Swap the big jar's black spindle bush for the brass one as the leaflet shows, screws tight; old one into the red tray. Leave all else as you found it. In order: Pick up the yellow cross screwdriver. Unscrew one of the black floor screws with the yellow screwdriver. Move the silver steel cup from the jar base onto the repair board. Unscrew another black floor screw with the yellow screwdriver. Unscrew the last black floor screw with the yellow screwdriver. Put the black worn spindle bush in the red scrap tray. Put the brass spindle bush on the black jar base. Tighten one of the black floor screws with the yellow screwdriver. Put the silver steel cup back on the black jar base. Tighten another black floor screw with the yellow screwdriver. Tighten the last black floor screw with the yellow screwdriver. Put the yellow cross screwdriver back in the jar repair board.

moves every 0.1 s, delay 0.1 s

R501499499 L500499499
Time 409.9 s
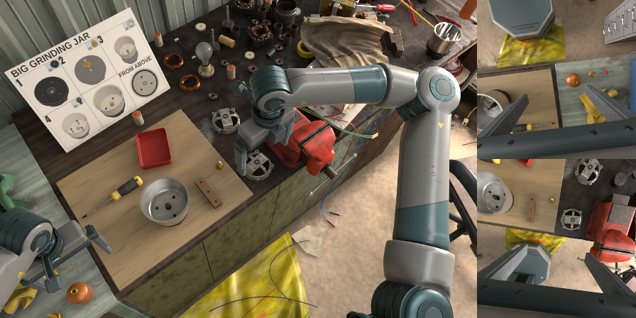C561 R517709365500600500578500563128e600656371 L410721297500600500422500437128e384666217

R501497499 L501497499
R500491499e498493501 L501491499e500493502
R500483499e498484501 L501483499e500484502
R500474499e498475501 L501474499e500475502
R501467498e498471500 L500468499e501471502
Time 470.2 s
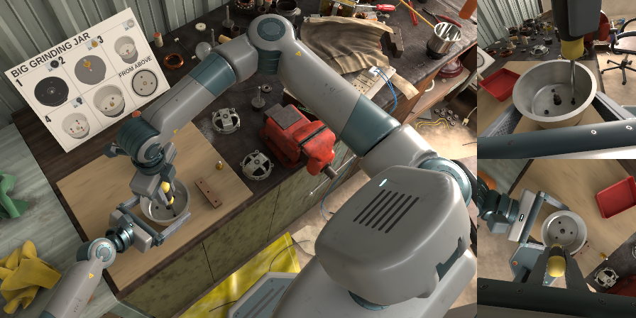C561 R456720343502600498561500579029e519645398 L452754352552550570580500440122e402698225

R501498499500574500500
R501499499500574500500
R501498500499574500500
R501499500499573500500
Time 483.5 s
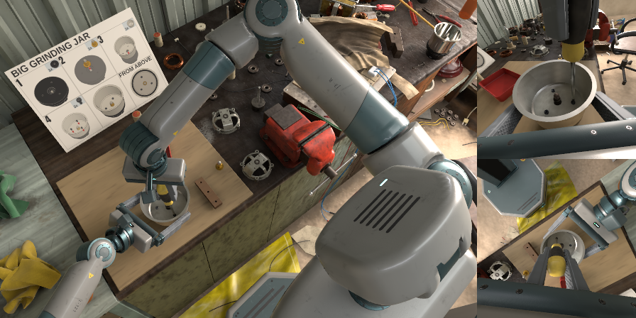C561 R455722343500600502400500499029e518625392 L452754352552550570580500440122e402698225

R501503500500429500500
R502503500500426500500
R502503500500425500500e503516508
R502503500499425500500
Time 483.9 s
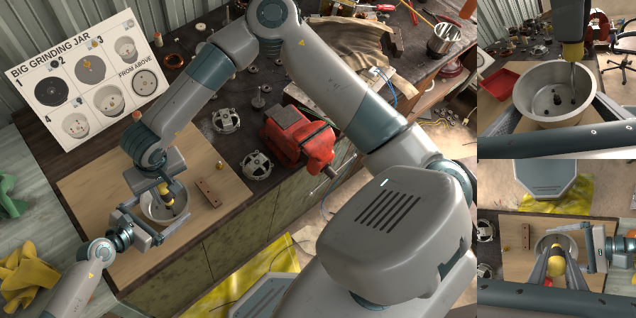C561 R455722343499600502429500430029e519630394 L452754352552550570580500440122e402698225

R502503500499424500500
R502503500500424500500
R502503500500424500500
R502503500500425500500
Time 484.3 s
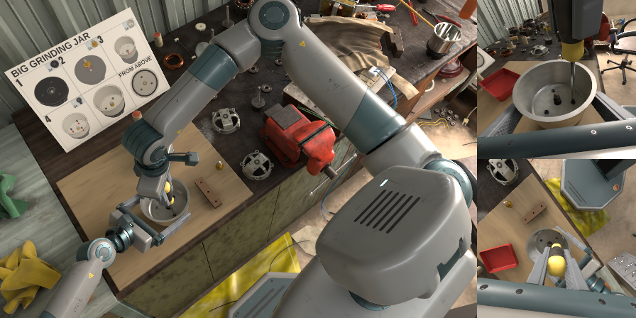C561 R455722343498600500517500401029e520634396 L452754352552550570580500440122e402698225

R502503500500426500500e500515504
R502503500500427500500
R502503500500426500500
R502503500500425500500
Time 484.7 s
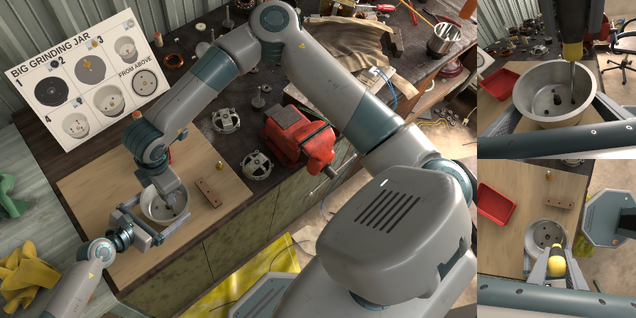C561 R455722342499600499584500446029e520638398 L452754352552550570580500440122e402698225

R502503501500425500500
R502503501500425500500e499511501
R502503501500424500500
R502503500500424500500
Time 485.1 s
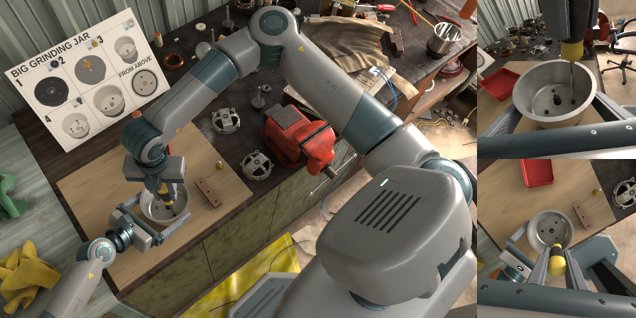C561 R455722343500600498599500517029e520641398 L452754352552550570580500440122e402698225

R502503500500424500500
R502503500500424500500
R502503501500425500500e498509500
R502503501500425500500
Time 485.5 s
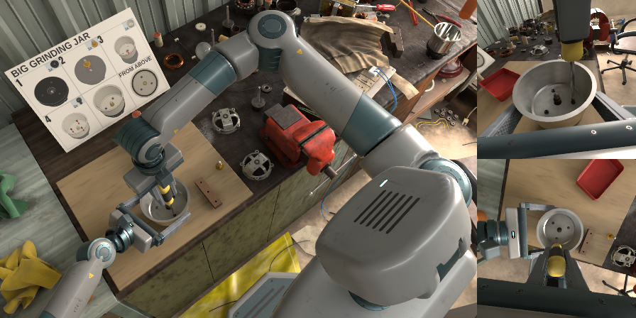C561 R456721343502600499552500586029e519644398 L452754352552550570580500440122e402698225

R502502501500439500500
R502501500500462500500
R502498500500497500500
R502494500500531500500
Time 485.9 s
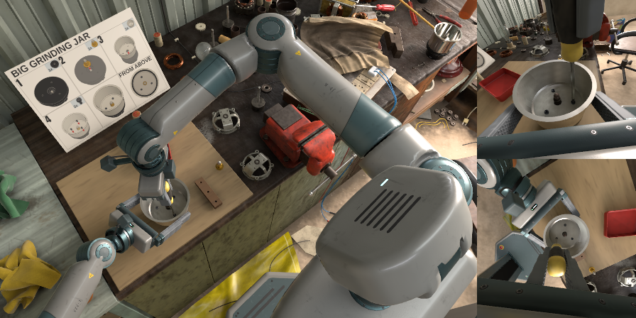C561 R456721343502600500493500600029e519645398 L452754352552550570580500440122e402698225

R502493500500556500500
R502493500500568500500e503490501
R501496500500573500500e502490500
R501498499500574500500e502491500
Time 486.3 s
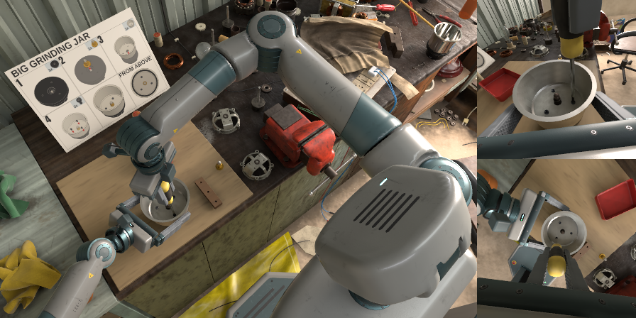C561 R456720343502600499551500586029e519642398 L452754352552550570580500440122e402698225

R501498499500574500500
R501498500500574500500
R501499500499574501500
R501499500499574501500e503489500
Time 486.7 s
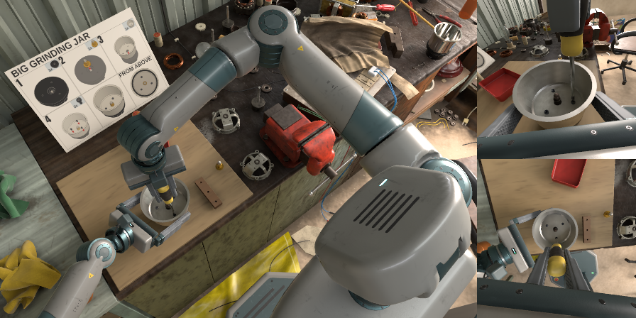C561 R455720343501600498598500519029e520639398 L452754352552550570580500440122e402698225

R501499500500574501500
R501498500500574500500
R501499500500575500500
R501499500500575500500
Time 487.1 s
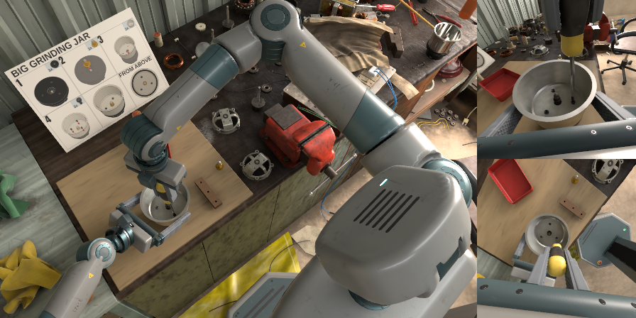C561 R455720343499600499579500439029e520635397 L452754352552550570580500440122e402698225

R502499500500575500500
R502499500500574500500e498486494
R502499501500574500500
R501498500500574500500
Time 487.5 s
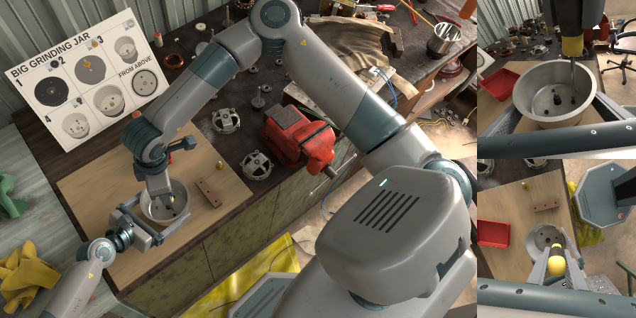C561 R455720343498600500506500400029e520630395 L452754352552550570580500440122e402698225

R502499500500574500500
R501498500500574501500
R502499500500574500500e496484490
R502500500500575500500
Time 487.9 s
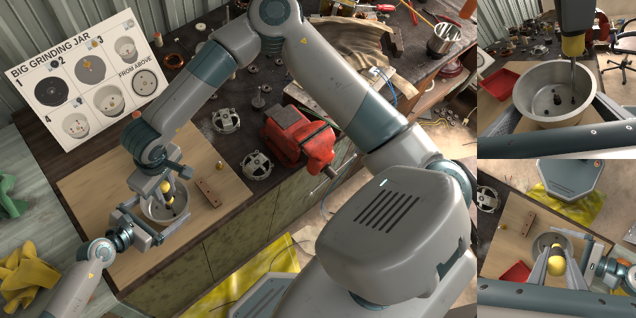C561 R455720343499600501422500438029e519625393 L452754352552550570580500440122e402698225

R502502500500575500500
R501505500500562500500
R501506500500539500500
R501506500
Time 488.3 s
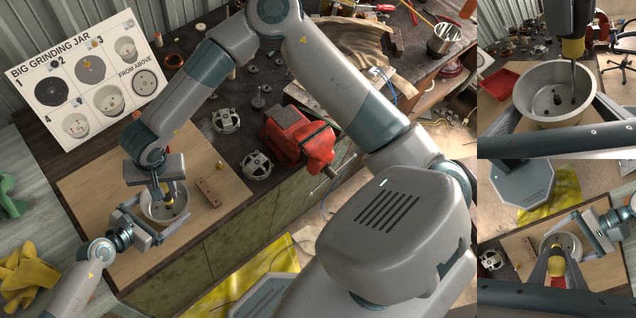C561 R455721343500600502400500501029e518621390 L452754352552550570580500440122e402698225

hold
R502503500
hold
hold
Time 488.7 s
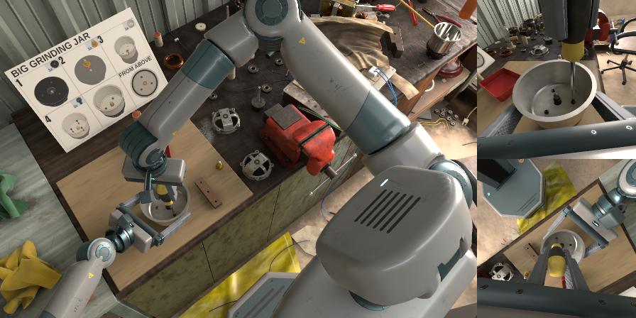C561 R455721343500600502401500510029e518621389 L452754352552550570580500440122e402698225

R502503500500475500500
R502503500500450500500
R502503500500432500500
R502503500500426500500e503519511
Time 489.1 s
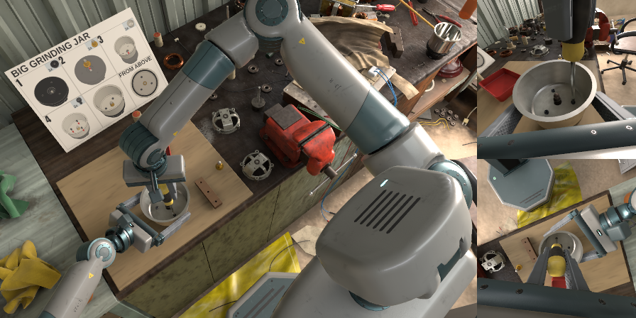C561 R455721343499600502409500459029e518624391 L452754352552550570580500440122e402698225

R502503500500424500500
R501503500500424500500
R501503500500424500500
R502503500500424500500
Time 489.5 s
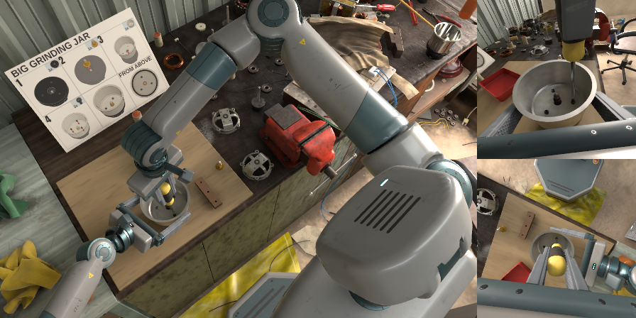C561 R455721343498600501471500404029e519629394 L452754352552550570580500440122e402698225

R502503500500424500500e502517507
R502503500500425500500
R502503500500425500500e501530509
R502503500500426500500
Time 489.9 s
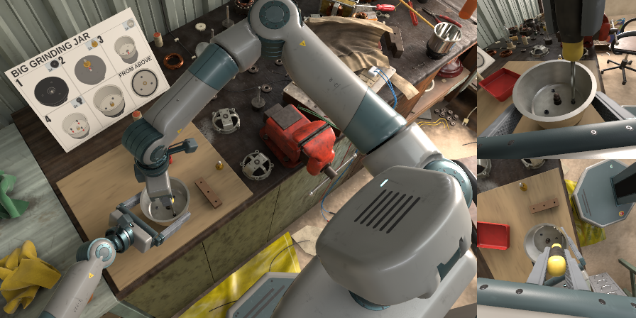C561 R455721342498600500552501415029e520634396 L452754352552550570580500440122e402698225

R502503501500426500500
R502503501500426500500
R502503501500426500500
R502503500500425500500
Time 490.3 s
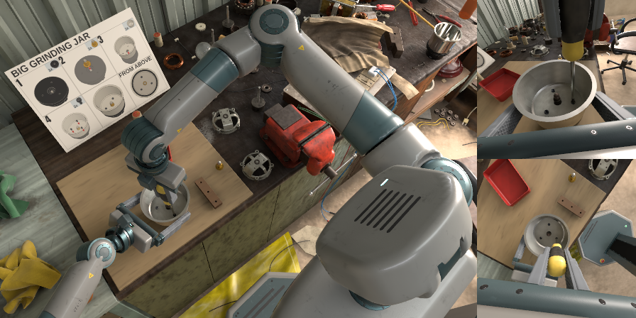C561 R455721343499600498598500481029e520641398 L452754352552550570580500440122e403698225

R502503501500425500500
R502503500500424500500
R502503501500424500500
R502503500500424500500
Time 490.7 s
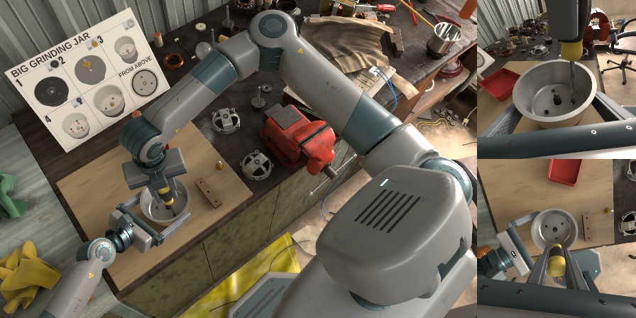C561 R456721343501600498585500553029e519644398 L452754352552550570580500440122e402698225

R502503500500424500500e498507499
R502503500500424500500
R502503501500427500500
R502502501500446500500
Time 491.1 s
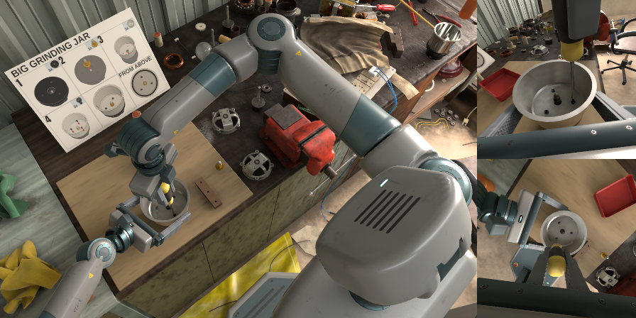C561 R456721343502600500507500600029e519646398 L452754352552550570580500440122e402698225

R502500501500471500500
R502497500500508500500
R502493500500540500500
R502492500500561500500
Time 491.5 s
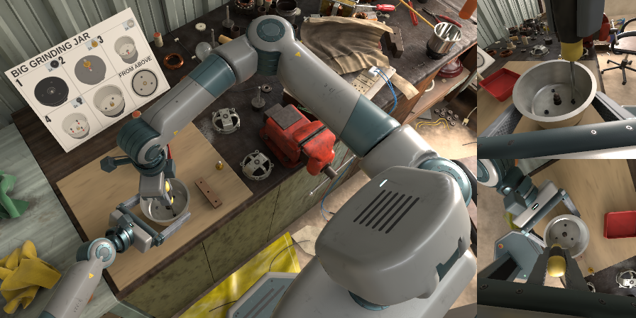C561 R456721343502600500509500600029e519646398 L452754352552550570580500440122e402698225

R501493500500570500500e502489500
R501497499500573500500
R501498499500574500500
R501499499500574500500
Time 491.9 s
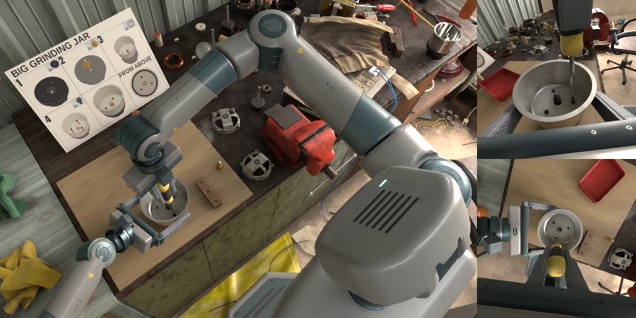C561 R456720343502600499579500561029e519643398 L452754352552550570580500440122e402698225

R501499500500574501500
R501499500500574501500
R502499500499574501500
R501499500499575500500e501490499
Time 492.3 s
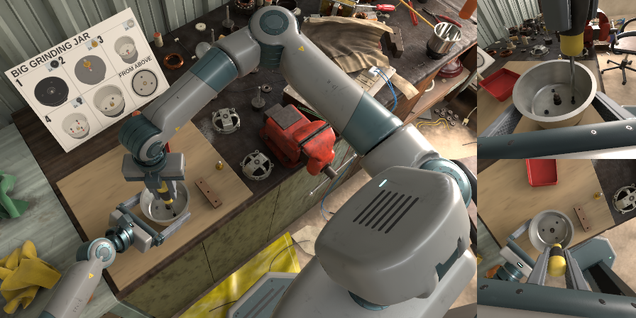C561 R456720343499600498596500471029e520640398 L452754352552550570580500440122e402698225

R501499501499575500500
R501498500500575500500
R502499500500574500500
R502499500500574500500
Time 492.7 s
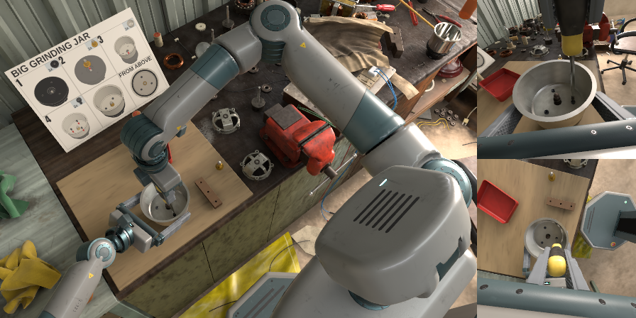C561 R455720343498600499541500409029e520636397 L452754352552550570580500440122e402698225

R501499500500574500500e498487495
R501499500500574500500
R501499500500574500500
R502499501500575500500
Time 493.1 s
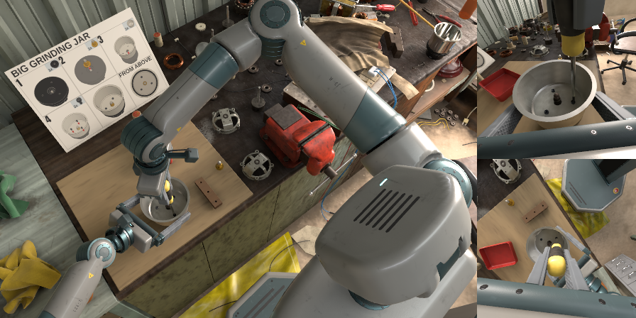C561 R455720343498600501458500409029e520632396 L452754352552550570580500440122e402698225

R502498500500575500500
R502499500500574500500e496486491
R502501500500574500500
R501503500500573500500
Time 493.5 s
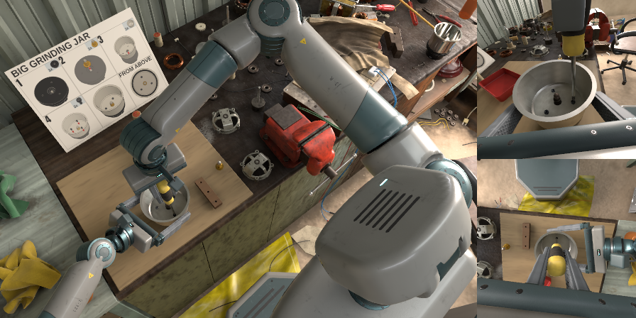C561 R455720343499600502408500461029e519627393 L452754352552550570580500440122e402698225

R502505500500555500500
R501506500
R502505500500494500500
R501503500500461500500
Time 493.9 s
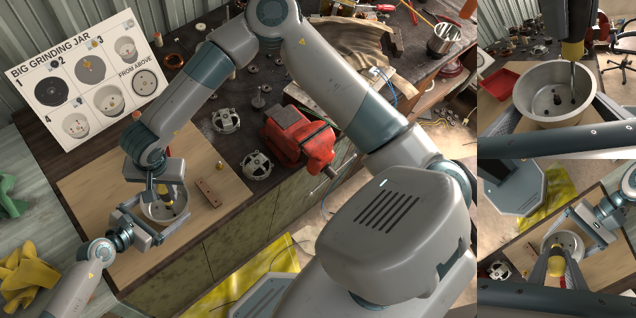C561 R455721343500600502400500504029e518625392 L452754352552550570580500440122e402698225

R501503500500438500500
R501503500500428500500e502517508
R502503500500425500500
R502503500500425500500
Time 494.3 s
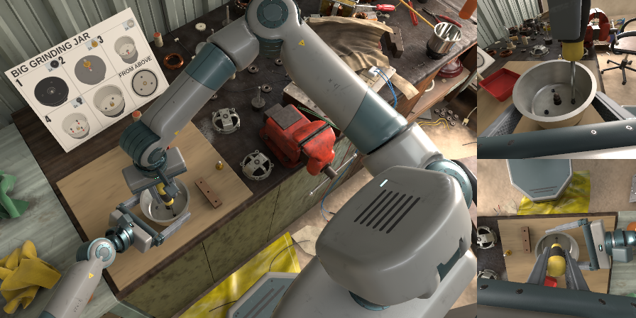C561 R455721343499600502423500436029e519629394 L452754352552550570580500440122e402698225

R502503500500426500500
R502503500500426500500
R502503500500426500500e502514506
R502503500500426500500
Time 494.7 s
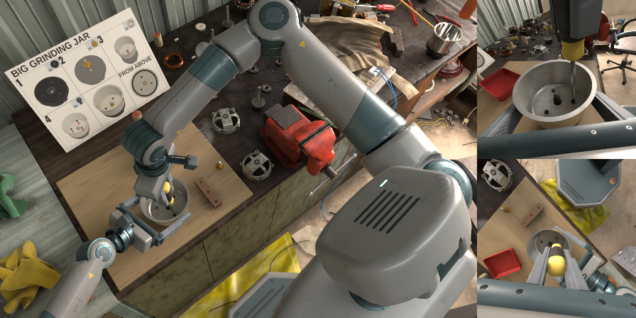C561 R455721343498600500495500400029e520634396 L452754352552550570580500440122e402698225

R502503500500427500500
R502503500500427500500
R502503500500427500500
R502503500500426500500
